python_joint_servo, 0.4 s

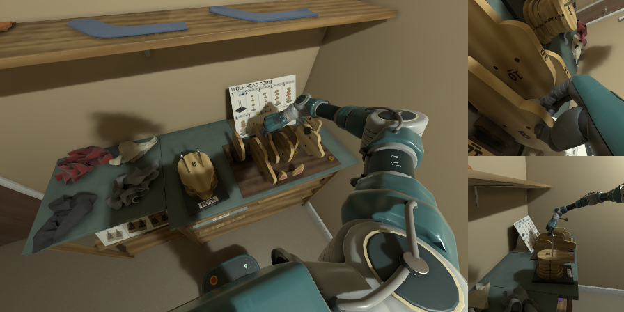R joints 76 61 -101 59 144 -56 -125, 598 -384 153, 40 0 -91, -1 100 0, 11, tips 15 33 124, 24 59 125, 7 59 125, -9 41 58, -21 41 53. Torso joints 812. Base. Head -20 53. Camera 123 -31 724, 56 -20 -80, -34 -94 0
arm.servo_j([1.328, 1.064, -1.758, 1.037, 2.506, -0.973, -2.177])
arm.gripper.move(0.011)
arm.move_thumb(0.015, 0.033, 0.124)
arm.move_index(0.024, 0.059, 0.125)
arm.move_middle(0.007, 0.059, 0.125)
arm.move_ring(-0.009, 0.041, 0.058)
arm.move_little(-0.021, 0.041, 0.053)
torso.move(0.812)
base.move(0.000, 0.000, 0.000)
head.move(-0.351, 0.930)

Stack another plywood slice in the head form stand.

arm.servo_j([1.362, 1.084, -1.756, 1.069, 2.477, -0.986, -2.137])
arm.gripper.move(0.000)
arm.move_thumb(0.017, 0.051, 0.117)
arm.move_index(0.022, 0.051, 0.123)
arm.move_middle(0.006, 0.049, 0.121)
arm.move_ring(-0.010, 0.042, 0.056)
arm.move_little(-0.021, 0.041, 0.051)
head.move(-0.350, 0.929)
